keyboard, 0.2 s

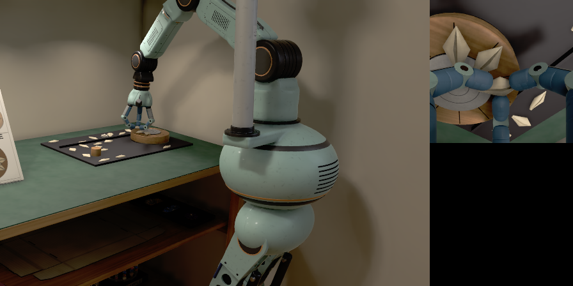R -250 468 1894, -5 100 0, -90 -5 43, 20, tips 0 -18 132, 15 8 131, -16 8 132. Base. Camera 518, 2 25 97, 100 -9 0

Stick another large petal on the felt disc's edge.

> f4 x15
